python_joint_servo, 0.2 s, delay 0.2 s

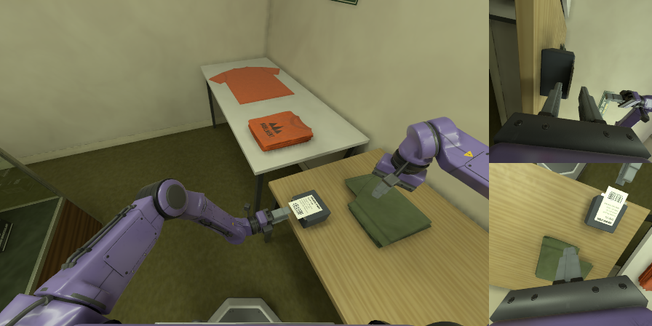R joints 133 85 53 114 57 116 -149, 425 -400 281, -1 0 -100, 66 75 -1, 0. L joints 80 -8 28 75 -87 73 -119, 460 -163 75, 34 -94 0, 0 0 100, 34. Torso joints 828. Base. Head 0 48. Camera 129 0 742, 67 0 -74, 0 -100 0
right.servo_j([2.315, 1.476, 0.931, 1.992, 0.998, 2.018, -2.592])
right.gripper.move(0.000)
left.servo_j([1.393, -0.136, 0.484, 1.312, -1.514, 1.278, -2.074])
left.gripper.move(0.034)
torso.move(0.828)
base.move(0.000, 0.000, 0.000)
head.move(0.002, 0.839)

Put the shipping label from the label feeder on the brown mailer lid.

right.servo_j([2.316, 1.474, 0.932, 1.995, 0.999, 2.019, -2.588])
left.servo_j([1.346, -0.225, 0.493, 1.162, -1.473, 1.210, -1.994])
left.gripper.move(0.026)
